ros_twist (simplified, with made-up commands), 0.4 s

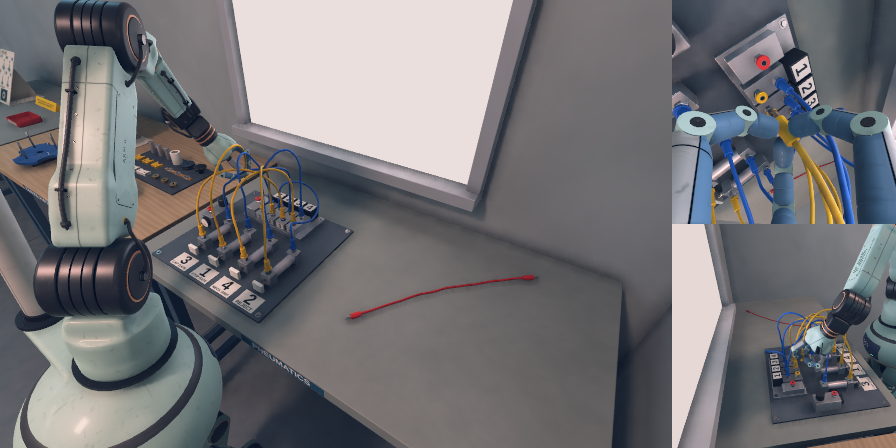R 494 239 166, 42 -32 -85, 46 -73 50, 11, tips 0 -14 131, 12 6 132, -12 6 131. Base. Camera -125 -522 693, 65 46 -60, 57 -82 -1

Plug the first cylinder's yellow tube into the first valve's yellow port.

twist: {linear: {x: 0.010, y: -0.050, z: -0.087}, angular: {x: -0.20, y: 0.19, z: 0.10}}
gripper: {position: 0.000}
thumb: {thumb_x: 0.000, thumb_y: 0.000, thumb_z: 0.000}
index: {index_x: 0.000, index_y: 0.000, index_z: 0.000}
middle: {middle_x: 0.000, middle_y: 0.000, middle_z: 0.000}
cmd_vel: {linear: {x: 0.000, y: 0.000}, angular: {z: 0.000}}
